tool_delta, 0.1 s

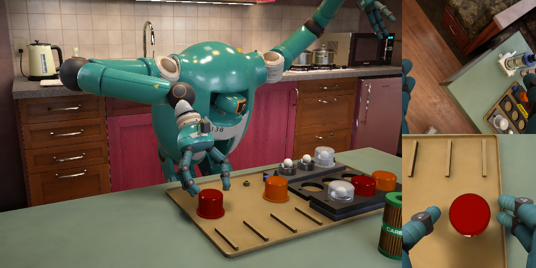R 22 346 787, 31 78 -54, -87 0 -49, 67, tips 0 -43 146, 12 42 147, -12 41 147. L 657 -13 1352, 47 78 -42, -25 -34 -91, 126, tips 0 75 145, 12 -74 147, -12 -74 147. Base. Camera 418, 0 27 96, 100 -1 0

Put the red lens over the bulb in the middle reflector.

R488500515500500500495t500503500i500497500m500498500 L500500500 B500500500
